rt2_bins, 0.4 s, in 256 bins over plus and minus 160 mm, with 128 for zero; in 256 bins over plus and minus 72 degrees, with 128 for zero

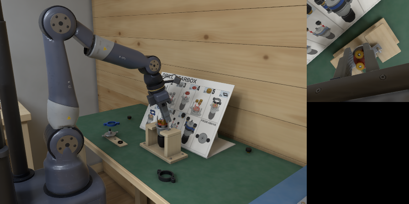R 445 -71 139, 29 -11 -95, -34 -94 0, 22. Base. Camera -193 -830 492, 58 77 -28, 80 -60 -1

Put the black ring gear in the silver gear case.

0 128 127 134 128 128 128 211 128 128 128
